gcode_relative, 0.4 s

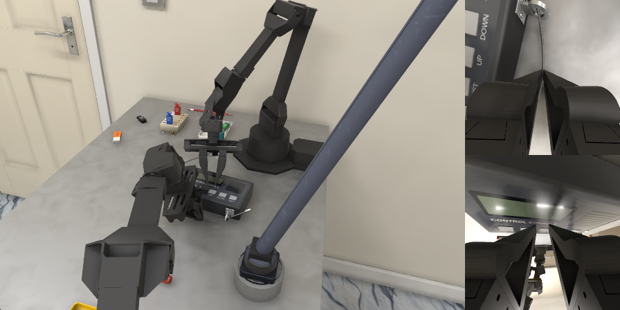R 167 -215 59, -18 70 -69, -97 -23 1, 16. L 171 -122 17, -34 -16 -93, -11 98 -13, 2. Camera -32 449 608, 18 -81 -56, -97 -25 5

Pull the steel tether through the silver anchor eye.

T2 G91 G1 X-31.5 Y-1.4 Z10.4 A1.4 B-0.3 C3.8 S0.0
